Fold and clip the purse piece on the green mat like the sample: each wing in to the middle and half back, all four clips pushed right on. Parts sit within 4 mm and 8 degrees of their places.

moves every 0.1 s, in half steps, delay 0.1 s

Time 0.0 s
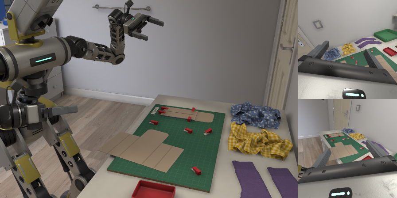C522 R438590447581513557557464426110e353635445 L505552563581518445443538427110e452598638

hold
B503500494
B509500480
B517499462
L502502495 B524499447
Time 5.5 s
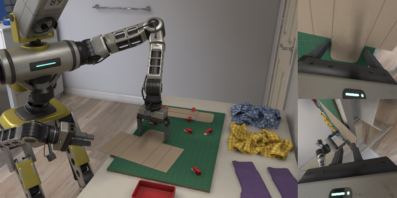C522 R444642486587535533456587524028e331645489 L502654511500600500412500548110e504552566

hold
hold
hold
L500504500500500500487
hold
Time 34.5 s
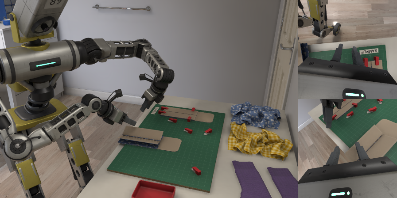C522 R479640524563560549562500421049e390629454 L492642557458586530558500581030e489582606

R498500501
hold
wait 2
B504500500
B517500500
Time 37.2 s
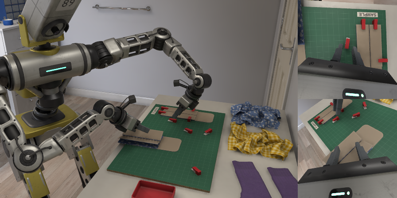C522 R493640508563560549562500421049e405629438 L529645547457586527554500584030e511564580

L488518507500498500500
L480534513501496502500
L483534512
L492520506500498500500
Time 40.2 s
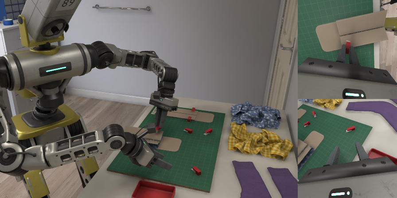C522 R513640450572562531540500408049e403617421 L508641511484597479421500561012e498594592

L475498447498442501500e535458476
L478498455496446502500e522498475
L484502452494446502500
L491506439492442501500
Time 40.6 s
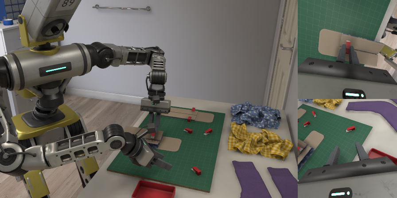C522 R513640450572562531540500408049e403618421 L502641501494596474403500522012e504588587

L495506428491438499500
L494506424490436498500
L488506427489438496500
L481506430487438495500
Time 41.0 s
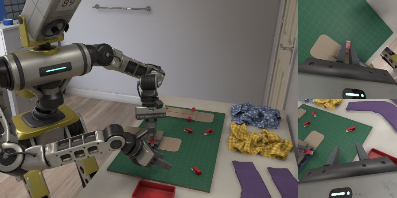C522 R513640450572562531540500408049e403618421 L500643484509594467404500473012e504614568

L471500438486436493500e489556409
L458492457488436492500e502530412
L456488473487442490500e506514417
L462492483489448489500e503508425
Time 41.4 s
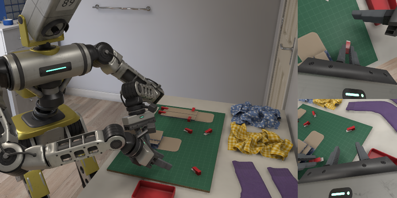C522 R513640450572562531540500408049e403618421 L493642473530590468426500433012e503623549

L470496485492454491500e513490425
L480498489495468493500e522472440
L492500497499484498500e519480472
hold
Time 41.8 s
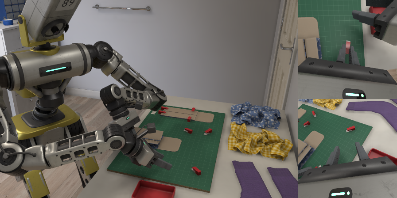C522 R513640450572562531540500408049e403617421 L488641470544586473446500416012e505620538

hold
hold
B495500504
B484500514
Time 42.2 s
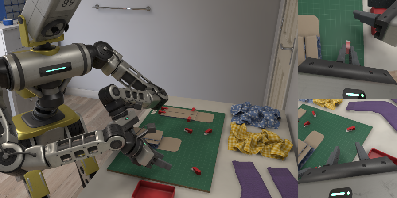C522 R513640450572562531540500408049e403618421 L488641470544586474448500415012e506619537

B469499527
R500498504 L499498503 B455498539
L499498503 B446498547
B442498550
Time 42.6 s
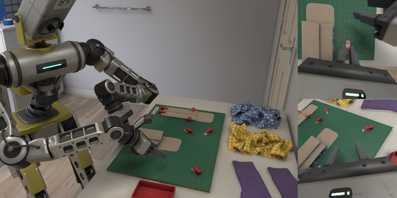C522 R507640475568562539550500413049e401618434 L479641493546586479457500410012e490619561

L501500502 B443498550
B449498545
B459498536
B473499524
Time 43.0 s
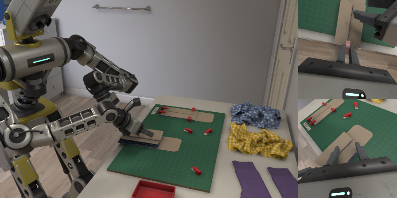C522 R496640503563562547560500420049e397618448 L467641517549586484469500405012e472619584

L501500497500500500500 B488499511
R502502495 L501502497
hold
hold
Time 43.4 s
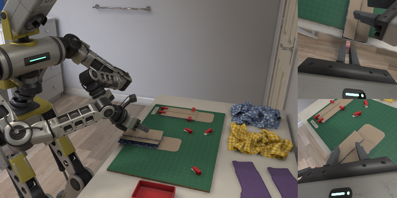C522 R493640509561562549562500422049e394618453 L463641522549586486472500404012e464619592

R499498503 L500500500
hold
hold
R500528500501500497500 L496524500e506492508
R500554500505500496500 L494548501e511482515
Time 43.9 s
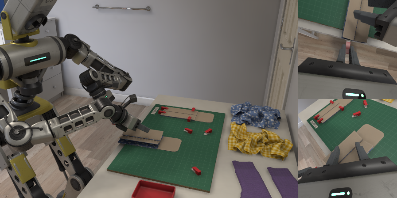C522 R493640509561562549562500422049e394618453 L463641522549586486472500404012e464619592

R497554499 L500552500e512480517
R500532500501500497500 L507542497e510482513
R500522500 L508526499e506488508
R500520500 Le503496503
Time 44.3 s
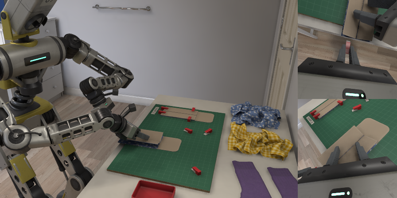C522 R493650509563560550562500422049e391622455 L464652522549586486472500404012e466615595

hold
R497512499
L500500500
hold
hold
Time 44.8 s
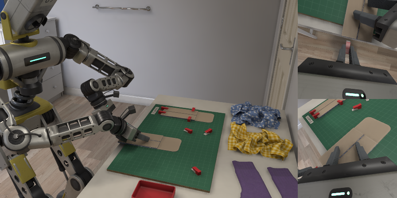C522 R493650509564559550562500422049e391622455 L464652522549586486472500404012e466615595

hold
L501500497
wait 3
L512500497499500498500
L521500493e512482502
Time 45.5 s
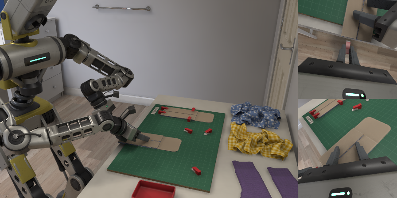C522 R493650509564559550562500422049e391622455 L464652522549586486472500404012e466615595

L527500493e515476500
L525500493e513478501
L521502493
L521502493
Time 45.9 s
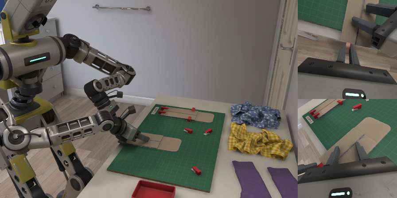C522 R493650509564559550562500422049e391622455 L469652521550586485471500404012e469611595

L519502494
L518502497
L512502497
L508502499
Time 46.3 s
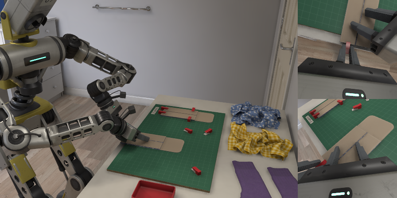C522 R493650509564559550562500422049e391622455 L472652520549586485471500404012e469610595

hold
hold
R506506498486506519500 L498502501
R511500495476514534489 L494502502
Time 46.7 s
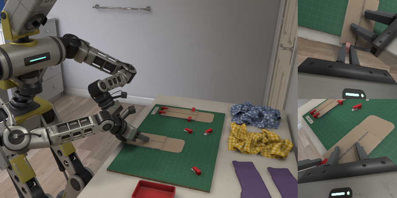C522 R493650509564559550562500422049e391622455 L472652519550585485472500404012e469610595

R517500495468518546500
R518500492467520549500
R519500494470518548500
R515502496476514541500
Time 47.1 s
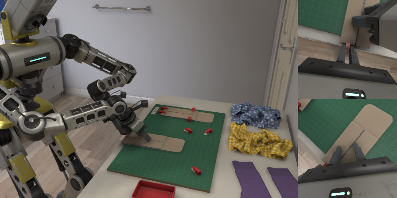C522 R497651508543586526551500414038e409606466 L472652520550585485472500404012e469611595

R507504497485508526500
R499508498 L498502501
R491508499 L492502501e503496501
R486504504 L486502504e506492498
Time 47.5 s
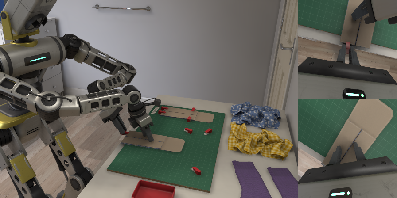C522 R498651508530594516547500412038e414600474 L472652520550585485472500404012e469611595

R483504505 L485500504e507490497
R483504505 L485500506e506492498
R488508503
R496512502 L498500501
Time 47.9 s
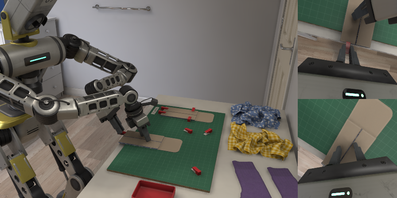C522 R495652508530594516547500412038e412602471 L468652521550585485471500404012e470609595

hold
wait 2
R498518501 L500500500500502500500
R498522501 L502498499500504500500
R497524499 L508498499
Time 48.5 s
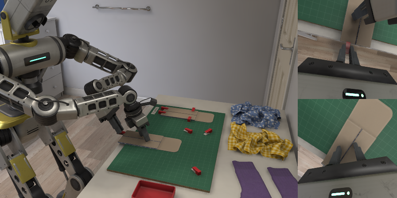C522 R494652509531594516547500412038e412603471 L468652521550585485471500404012e470609595

L514500496
L517500495
L517500495
L517500495
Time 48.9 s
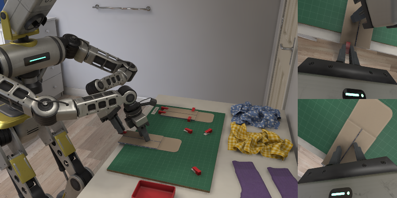C522 R494652509531594516547500412038e412603470 L470652520549586485470500405012e471608595

L514500496
L508500499
hold
hold
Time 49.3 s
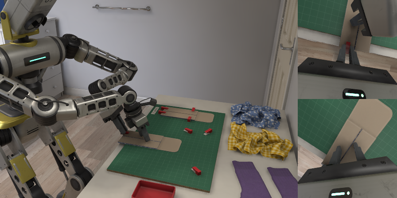C522 R494652509531594516547500412038e412603470 L472652520549586484470500405012e471607596

L502500499500500500514
hold
hold
hold
R497510499
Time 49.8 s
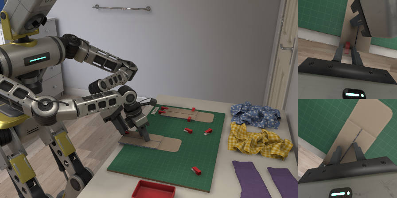C522 R494652509531594516547500412038e412603470 L473651520550585484470500405026e471607596

R497488499
R493464490500494500500
R487442475503480497500
R476448449504464494496 L498482494499506498496
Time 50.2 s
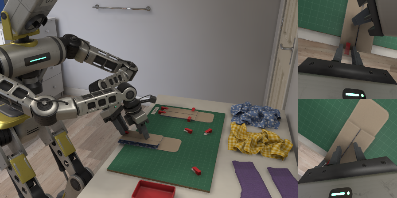C522 R493647507530594517550500413038e412602469 L473652520549586484470500405026e471607596

R463468424506450493500 L496448485497516493500
R454486407506444493500e453514420 L504432459494530487491
R450496404508442494500 L522442423491546484500
R448500405509440496494 L539460398488556481494
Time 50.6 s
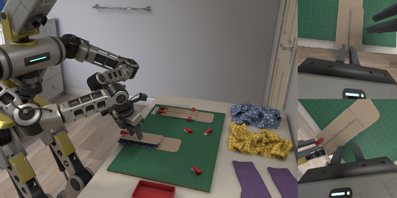C522 R484640488525591533581500441034e402603449 L474640511551581470450500413013e474603593

R447500403509440496500 L547470391485558480500
R447498403509440496500 L548476388483558481495e512476486
R447500403510440498500 L545478387482558484500
R450502413510444498500 L541480398481554486500
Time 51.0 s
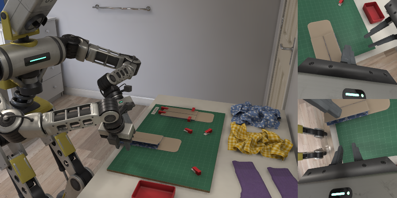C522 R473640467509588547598500480028e396600440 L484634487542569442419500441000e476598590

R455508430508454499500 L533482414483546490500
R467510453504468500500 L523486442487532495500
L512494471493516499500
R498502496
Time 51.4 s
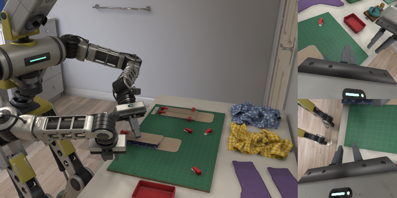C522 R466641456498585552600500504028e396598438 L489631474530562427408500462000e477596586

hold
hold
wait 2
L501502502
hold
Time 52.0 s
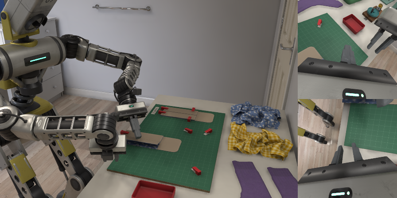C522 R466642457498586552600500504028e396598439 L489631474529562427407500463000e477596586

R501502497
hold
R500500500
B501500501
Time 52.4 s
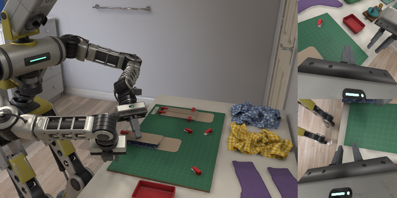C522 R466642456498586552600500504028e396598439 L489632474529562427407500463000e477596586

B504500507
L500500500 B510500518
B517500531
R503502501500498500500 B523501544
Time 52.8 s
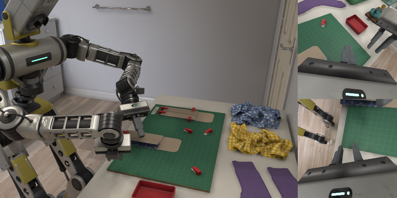C522 R473642459495586551600500509028e404598438 L495631478533562428409500458000e478596590

L501502502 B529502555
R503500503 L502500504 B534502564
B537502571
B539503575
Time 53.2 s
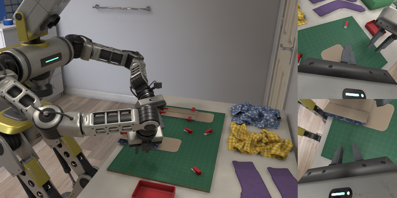C522 R499642474485586550596500528028e435597441 L517631497546562436418500442000e479596603

B540503577
B540503577
B539502574
B536502569
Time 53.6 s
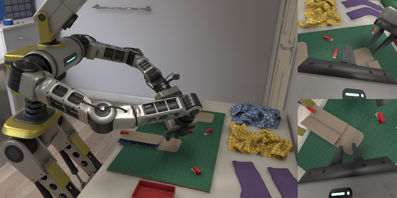C522 R523642495476586546588500547028e463597449 L536631521557562446432500427000e478596616

B532502561
B527502552
B521501541
R499500498 L499500498 B515500529
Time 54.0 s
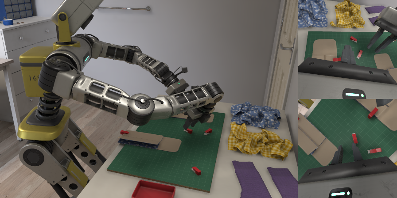C522 R541642519468586540578500562028e495597464 L549632547566562458446500416000e474596631

R498498496 B508500515
L500500496
hold
hold
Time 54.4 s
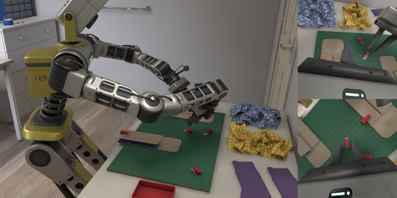C522 R543642522467586539577500564028e499597466 L551632550568562459448500414000e473596633

hold
hold
R492530508500502500500
R485558515
R487554514500502500500
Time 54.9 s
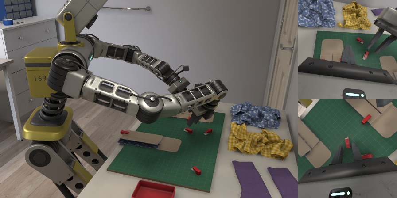C522 R542646523467586540577500564028e497601466 L551631550568562459449500414000e474596632

R494526507
R497510503
hold
R500500500
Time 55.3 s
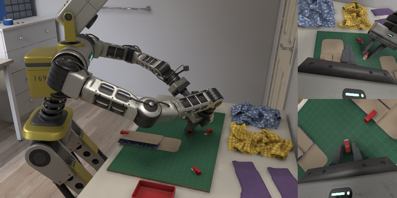C522 R541651525467586540578500563028e496602466 L551631550568562459449500414000e474596632

R500498500500500500472
hold
hold
hold
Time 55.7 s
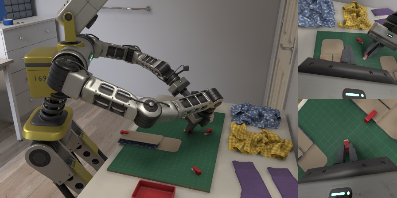C522 R541651525467586540578500563012e496602466 L551632550568562459449500414000e474596632

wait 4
R499500498
hold
hold
hold
R497476503500514500500
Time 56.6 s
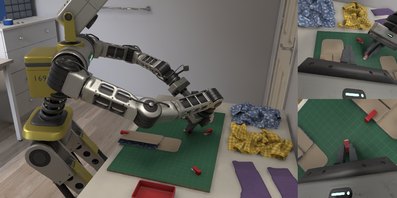C522 R541651525467586540578500563012e496602466 L551632550568562459449500414000e474596632

R493452505500532500500
R486452508500548500500
R477470512500560500500
R471482513500564500500
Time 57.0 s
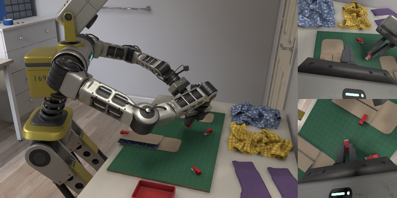C522 R539643526479586547591500541012e494604458 L551631550568562459449500414000e474596632

R468486512500566500500
R468490512501566502500e465528459
R466494512503566501500
R466496512502566499500
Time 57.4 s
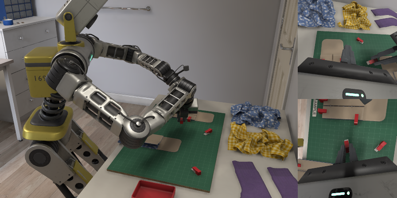C522 R531641529507586551599500487012e485611444 L551631550568562459449500414000e474596632

R467498510500564500500
R466498508501564502500
R466500506501566502500 L498502494500504500537
R464500507500566500500 L477516466503528503500
